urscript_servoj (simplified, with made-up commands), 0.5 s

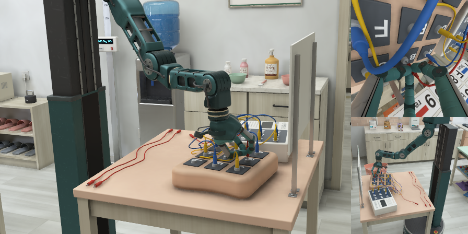R joints 28 36 55 2 -89 -87, 572 -152 106, 37 56 -74, 37 65 67, 2, tips 0 -4 147, 10 6 150, -10 6 150. Torso joints 795. Base. Camera 912 -1449 552, -39 89 -24, 92 39 -4
servoj([0.4968, 0.6318, 0.9605, 0.0298, -1.5550, -1.5205])
rq_move(251)
set_thumb([0.000, -0.004, 0.147])
set_index([0.010, 0.006, 0.150])
set_middle([-0.010, 0.006, 0.150])
set_torso([0.795])
set_base([0.000, 0.000, 0.0000])

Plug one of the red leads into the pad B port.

servoj([0.4939, 0.6427, 0.9143, 0.0317, -1.5242, -1.5188])
rq_move(254)
set_thumb([0.000, 0.000, 0.145])
set_index([-0.006, -0.003, 0.140])
set_middle([0.006, -0.003, 0.141])
set_base([0.000, 0.000, 0.0001])
